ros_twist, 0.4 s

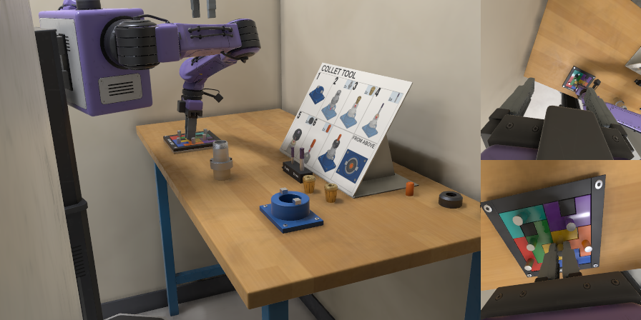R 364 82 896, -13 3 -99, -27 -96 0, 12. L 541 240 1272, 0 0 -100, 0 -100 0, 94. Base. Camera -405 -1316 1333, 54 78 -32, 81 -58 -4

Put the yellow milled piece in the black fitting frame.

right_twist: {linear: {x: -0.001, y: -0.001, z: 0.004}, angular: {x: 0.00, y: 0.00, z: 0.00}}
right_gripper: {position: 0.027}
left_twist: {linear: {x: 0.000, y: 0.000, z: 0.000}, angular: {x: 0.00, y: 0.00, z: 0.00}}
left_gripper: {position: 0.094}
cmd_vel: {linear: {x: 0.000, y: 0.000}, angular: {z: 0.000}}
